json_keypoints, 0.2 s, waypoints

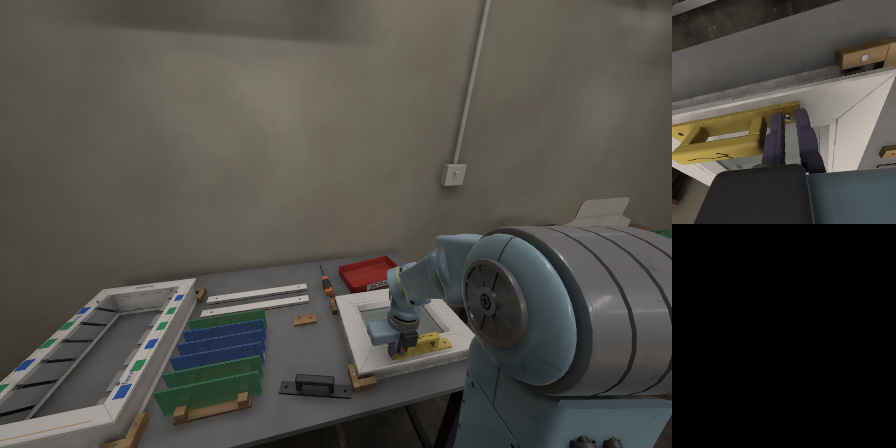R 369 -65 61, 1 0 -100, 1 100 0, 12. Camera 30 165 557, 90 -20 -40, -22 -98 0
{"arm": {"points": [367.6, -64.6, 181.5, 368.4, -80.6, 61.5, 368.8, -48.4, 61.5]}}

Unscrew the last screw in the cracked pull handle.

{"arm": {"points": [367.9, -63.8, 181.5, 369.8, -73.7, 61.5, 367.9, -53.6, 61.5]}}
